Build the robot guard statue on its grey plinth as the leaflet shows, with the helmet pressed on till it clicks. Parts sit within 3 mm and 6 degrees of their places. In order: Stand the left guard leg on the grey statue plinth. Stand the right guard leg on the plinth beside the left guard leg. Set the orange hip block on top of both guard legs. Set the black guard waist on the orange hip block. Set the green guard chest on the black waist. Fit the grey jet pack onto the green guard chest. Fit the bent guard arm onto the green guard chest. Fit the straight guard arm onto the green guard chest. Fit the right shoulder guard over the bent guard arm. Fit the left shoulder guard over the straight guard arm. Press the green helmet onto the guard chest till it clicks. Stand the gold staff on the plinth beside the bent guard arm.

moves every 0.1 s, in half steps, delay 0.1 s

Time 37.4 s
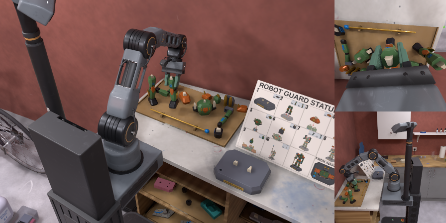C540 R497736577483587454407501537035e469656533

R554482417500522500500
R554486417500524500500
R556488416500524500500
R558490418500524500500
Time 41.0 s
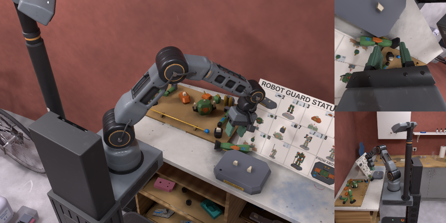C540 R554746508469595492411469466043e497659499

R498526520529454506500
R496526518529454506500
R496524518527454506500
R496524518530454504500
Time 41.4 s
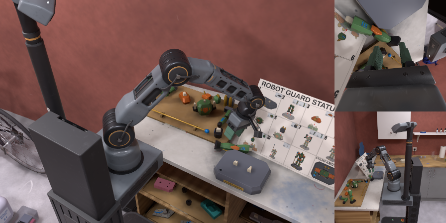C540 R554751512466594501431476431043e499661499

R494524519530456504500
R492524517528458504500
R493526515528460502500
R491530512524468501500
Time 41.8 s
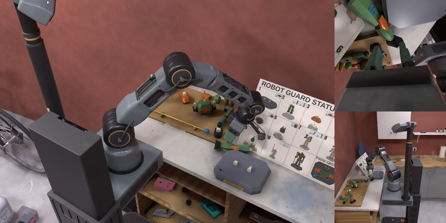C540 R552757516462592510458493409043e502664499

R490534510516476501500
R493528507510486502500
R495520503504494501500
hold
